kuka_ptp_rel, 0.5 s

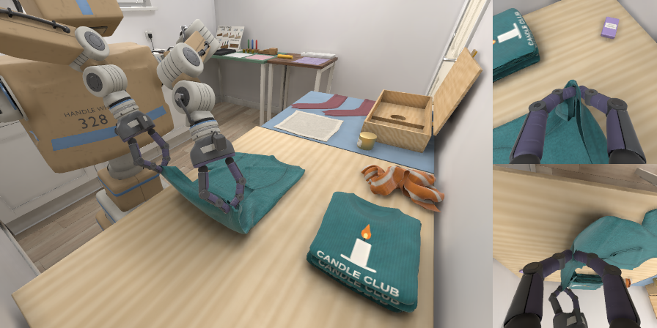R joints 133 -3 -100 115 -71 3 107, 378 -15 125, 46 11 -88, -23 97 0, 0, tips 0 -11 144, 0 6 142. L joints 118 -9 -119 57 -51 7 -123, 618 3 127, 58 -19 -79, -31 -95 0, 0, tips 0 11 144, 0 -5 142. Torso joints 370. Base. Camera 874 -224 468, -56 60 -57, 74 67 -1

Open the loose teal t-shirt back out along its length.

R: PTP_REL {A1 1.46, A2 -1.11, A3 -4.73, A4 2.61, A5 2.92, A6 -1.07, A7 3.38}
L: PTP_REL {A1 -3.43, A2 -0.77, A3 0.57, A4 -2.35, A5 2.25, A6 -1.24, A7 1.92}
